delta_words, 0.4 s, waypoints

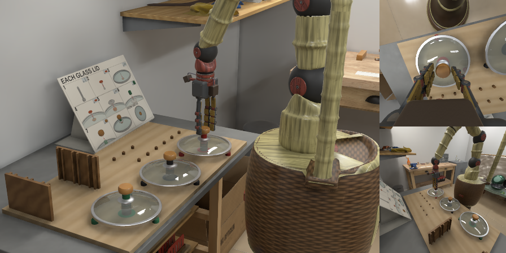R 58 667 1693, 0 100 0, -61 0 -79, 50. Base. Camera 772, 0 37 93, 100 -1 0

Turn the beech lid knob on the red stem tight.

R left 1 near 1 ccw 17 close 1 B500500500
